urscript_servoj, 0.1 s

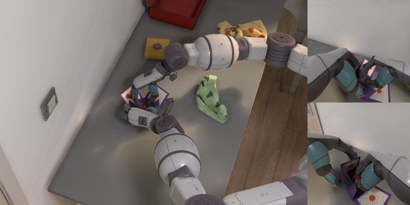R joints 116 4 -74 67 76 -58 30, 854 296 31, -24 29 -93, 80 60 -2, 15, tips 22 37 153, 30 73 155, 6 71 155. L joints -15 115 37 114 -146 32 -34, 831 329 65, 47 -60 -65, -75 -66 7, 88, tips 22 -4 153, 30 -112 155, 6 -112 155. Torso joints 253. Camera 89 1111 1631, 38 -43 -82, -73 -68 2
servoj([2.0221, 0.0766, -1.2927, 1.1719, 1.3350, -1.0107, 0.5159]) # right
rq_move(223) # right
set_thumb([0.022, 0.037, 0.153]) # right
set_index([0.030, 0.073, 0.155]) # right
set_middle([0.006, 0.071, 0.155]) # right
servoj([-0.2700, 2.0078, 0.6392, 1.9938, -2.5463, 0.5671, -0.6009]) # left
rq_move(66) # left
set_thumb([0.022, -0.004, 0.153]) # left
set_index([0.030, -0.112, 0.155]) # left
set_middle([0.006, -0.112, 0.155]) # left
set_torso([0.253])

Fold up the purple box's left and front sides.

servoj([2.0223, 0.0853, -1.2984, 1.1975, 1.3145, -1.0098, 0.5571]) # right
rq_move(255) # right
set_thumb([0.022, 0.045, 0.152]) # right
set_index([0.030, 0.066, 0.153]) # right
set_middle([0.006, 0.067, 0.153]) # right
servoj([-0.2658, 1.9957, 0.6367, 1.9971, -2.5531, 0.5479, -0.6122]) # left
rq_move(68) # left
set_index([0.029, -0.112, 0.154]) # left
set_middle([0.006, -0.111, 0.155]) # left
